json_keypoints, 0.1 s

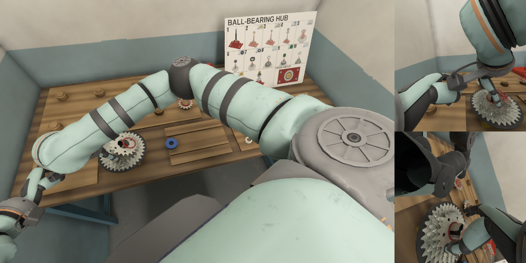R 420 9 91, -15 -29 -94, 97 -25 -8, 81, tips 13 8 105, 19 103 97, 4 105 101. L 388 111 137, 17 -69 -71, -98 -5 -18, 0, tips 28 -65 79, 24 -92 102, 4 -34 54. Base. Camera 94 -42 578, 41 -34 -84, -58 -81 5
{"right": {"points": [438.5, 43.5, 203.9, 371.3, 20.9, 94.7, 468.5, -3.8, 86.4], "thumb": [13.2, 7.9, 105.1], "index": [19.3, 102.9, 97.2], "middle": [3.7, 104.6, 101.3]}, "left": {"points": [368.6, 193.4, 221.6, 378.6, 110.4, 135.0, 398.3, 111.3, 138.6], "thumb": [27.6, -65.3, 78.8], "index": [23.8, -91.8, 102.4], "middle": [4.5, -34.1, 53.9]}, "base": [0.0, 0.0, 0.000]}

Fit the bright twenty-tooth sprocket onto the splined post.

{"right": {"points": [438.6, 43.9, 203.7, 371.4, 21.0, 94.6, 468.5, -4.0, 86.4], "thumb": [12.7, 3.7, 105.4], "index": [19.3, 103.2, 97.0], "middle": [3.7, 106.1, 101.4]}, "left": {"points": [368.5, 192.9, 221.8, 378.6, 110.1, 134.9, 398.2, 111.0, 138.6], "thumb": [27.4, -65.7, 79.7], "index": [24.2, -91.3, 102.5], "middle": [4.4, -34.1, 53.8]}, "base": [-0.1, 0.0, 0.000]}
